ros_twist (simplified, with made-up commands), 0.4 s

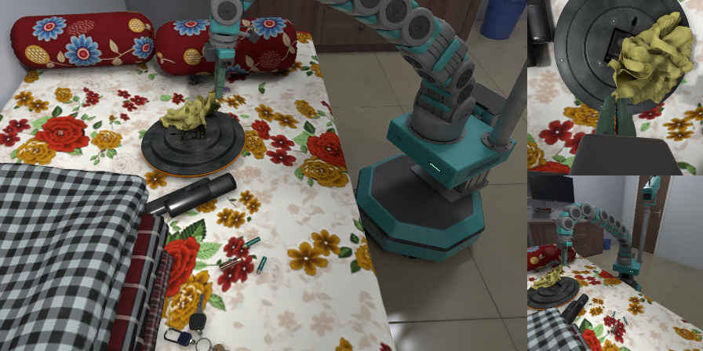R 689 -226 165, 16 -4 -99, -14 -99 2, 2. Camera 1035 642 771, -34 -62 -70, -87 49 -1

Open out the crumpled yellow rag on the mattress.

twist: {linear: {x: -0.047, y: 0.132, z: 0.179}, angular: {x: -0.02, y: -0.09, z: 0.10}}
gripper: {position: 0.003}
